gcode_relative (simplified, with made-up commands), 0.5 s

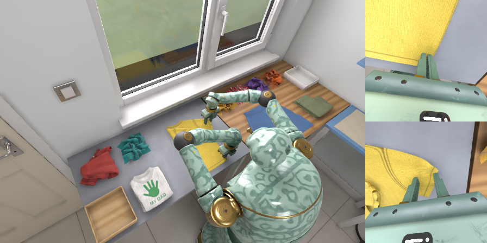R 630 -134 24, -1 0 -100, -1 -100 0, 34. L 379 -61 14, 0 0 -100, 0 -100 0, 2. Base. Camera 90 499 1049, 48 -38 -79, -56 -83 5

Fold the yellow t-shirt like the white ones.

T1 G91 G1 X0.8 Y2.2 Z-7.4 A0.5 B0.1 C-0.1 S34.0
T2 G91 G1 X0.0 Y0.0 Z0.0 A0.0 B0.0 C0.0 S1.1
